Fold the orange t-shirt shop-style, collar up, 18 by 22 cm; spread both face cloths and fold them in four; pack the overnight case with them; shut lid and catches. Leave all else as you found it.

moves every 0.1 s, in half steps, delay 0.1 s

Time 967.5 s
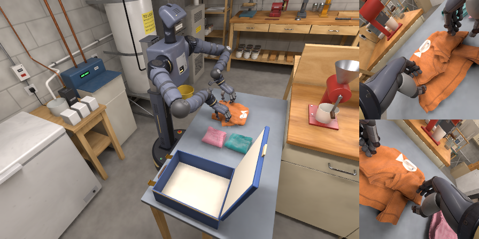C540 R552706485506600498595493471037t515521624i521572626m504572625r487573622l472576609e487635426 L569704531505600495423507563037t515479624i521428625m504427626r487427622l472424609e580647623

R500522500 L500522502
R500522500e504506504 L500522502
R500522500i500498500m500499500r500497500l500496500 L500522500m500501500r500502500l500503500
R502514500t500505499i500496499m500498499r500493500l500492500 L502514498t501496500i500503500m500502500r500507500l500507500
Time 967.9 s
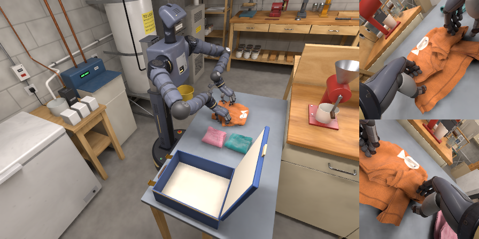C540 R553711485506600498595493471037t515521624i521572626m504572625r487573622l472576609e487638427 L569709531505600495423507563037t515479624i521428625m504427626r487427622l472424609e579649623

Rt500503500i500498500m500498500r500498500l500498500 Lt501491499i500505499m500503499
R502506498500502500500t500504500i500497500m500499500r500495500l500496500 L502502498l500505500
Rt500505499i500496499m500499500l500497500 L502502498500500498500t500493498i500504499m500503499r500504500l500503500
R502506498500500498500t500508499i500495499m500498500r500496500l500496500 L504500498t500496499i500503500l500503500
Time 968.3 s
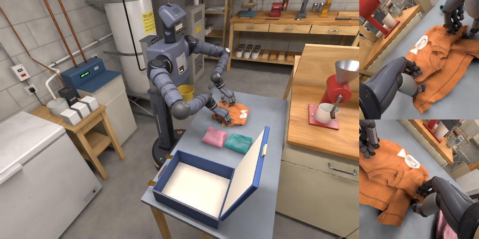C540 R553712485507600498595493470032t515523624i521570626m504570625r487569622l472571609e488638427 L570711531505600495423507563026t516472624i521432625m504430625r487433622l472431609e579650623

Rt500505499r500497500l500497500 Li500503500m500502500
R500504498t500504500i500496500m500498500 Lt500498500r500502499
R502504498r500498500l500498500 L502502498t500498500i500502500m500502501r500502499l500502500
R502504498498500500500t500503500i500496500m500498500r500498500l500498500 L504502498498500498500t500498500i500502500m500502500r500502500
